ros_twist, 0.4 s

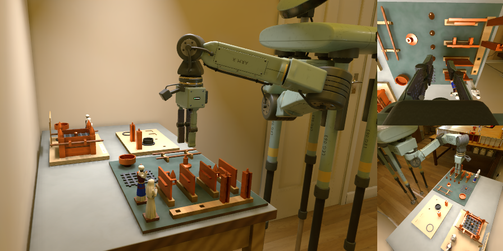R 665 125 142, 0 0 -100, 1 100 0, 32. Base. Camera 1008 834 383, -42 -87 -25, -90 43 3

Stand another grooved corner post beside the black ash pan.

twist: {linear: {x: -0.048, y: 0.258, z: -0.012}, angular: {x: 0.00, y: 0.00, z: 0.00}}
gripper: {position: 0.032}
cmd_vel: {linear: {x: 0.000, y: 0.000}, angular: {z: 0.000}}
